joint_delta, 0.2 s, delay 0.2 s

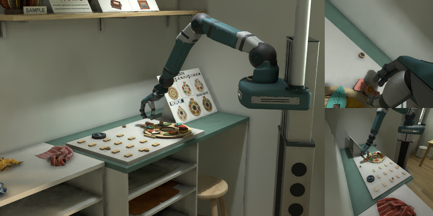R joints 33 62 88 -7 0, 605 -336 77, 0 0 -100, 84 -54 0, 31, tips 15 24 124, 24 69 125, 6 70 126. Torso joints 767. Base. Camera 251 1897 676, 12 -96 -24, -99 -12 0

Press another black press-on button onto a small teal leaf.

R449605249645501501t500500500i500500500m500500500
